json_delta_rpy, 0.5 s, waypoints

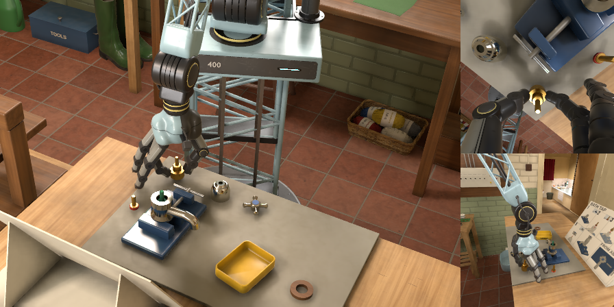R 525 -118 46, -1 0 -100, 32 -95 0, 26, tips 0 -26 174, 30 97 176, 0 24 177, -30 94 176. Base. Camera 1825 45 1144, -78 -2 -63, -6 100 4

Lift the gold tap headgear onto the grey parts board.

{"arm": {"position": {"x": 0.1, "y": 0.0, "z": -7.1}, "rotation": {"roll": -0.1, "pitch": -0.1, "yaw": -0.1}, "grip": 0.07, "thumb": {"thumb_x": 0.0, "thumb_y": 30.2, "thumb_z": -13.6}, "index": {"index_x": 0.0, "index_y": -0.3, "index_z": 0.1}, "middle": {"middle_x": 0.0, "middle_y": -45.5, "middle_z": -24.8}, "ring": {"ring_x": 0.0, "ring_y": 0.3, "ring_z": -0.2}}, "base": {"forward": -0.2, "left": 0.0, "turn_left": 0.0}}
